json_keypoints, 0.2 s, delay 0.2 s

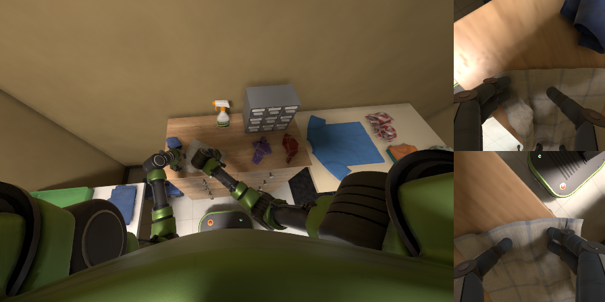R 432 42 178, 0 0 -100, -77 63 1, 50, tips 0 -34 145, 12 33 147, -12 33 147. L 463 234 191, 15 -9 -98, 84 -52 17, 52, tips 0 34 146, 12 -34 147, -12 -35 147. Base. Camera 95 -4 1015, 45 -4 -89, -8 -100 0
{"right": {"points": [432.7, 41.6, 298.1, 459.1, 20.1, 177.9, 405.2, 64.1, 178.4], "thumb": [0.0, -33.7, 145.1], "index": [11.5, 32.8, 146.6], "middle": [-11.5, 33.1, 146.7]}, "left": {"points": [445.1, 245.0, 309.4, 492.8, 215.7, 197.5, 433.0, 252.9, 185.1], "thumb": [0.0, 34.0, 145.6], "index": [11.5, -34.4, 147.2], "middle": [-11.5, -34.8, 147.0]}, "base": [0.0, 0.0, 0.000]}

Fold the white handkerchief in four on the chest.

{"right": {"points": [432.2, 41.5, 296.3, 459.1, 19.4, 176.2, 405.0, 63.7, 176.4], "thumb": [0.0, -33.9, 145.1], "index": [11.5, 32.8, 147.1], "middle": [-11.5, 33.0, 147.0]}, "left": {"points": [468.4, 229.2, 336.7, 508.5, 202.9, 221.1, 450.3, 241.9, 213.6], "thumb": [0.0, 34.3, 145.6], "index": [11.5, -32.9, 146.6], "middle": [-11.5, -33.5, 147.0]}, "base": [0.0, -0.2, 0.000]}
